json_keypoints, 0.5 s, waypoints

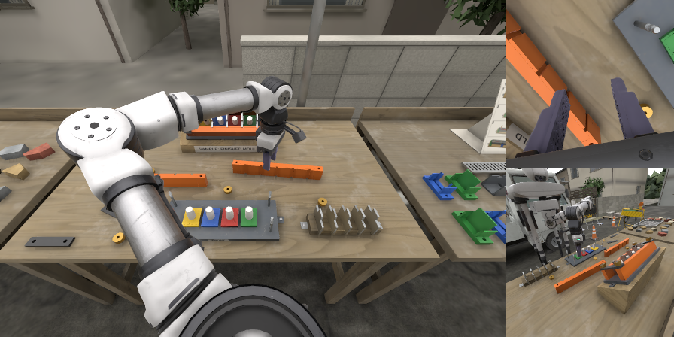R 718 -55 137, -1 0 -100, -90 43 1, 42. Base. Head 0 45. Camera 251 0 572, 71 0 -71, 0 -100 0
{"arm": {"points": [719.0, -54.5, 257.5, 745.5, -68.1, 137.2, 689.8, -41.4, 137.8]}, "base": [0.0, 0.0, 0.000], "head": [0.000, 0.786]}

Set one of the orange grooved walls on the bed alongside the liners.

{"arm": {"points": [788.3, -89.3, 268.7, 818.4, -93.3, 148.6, 757.0, -86.4, 148.8]}, "base": [0.0, 0.1, 0.000]}
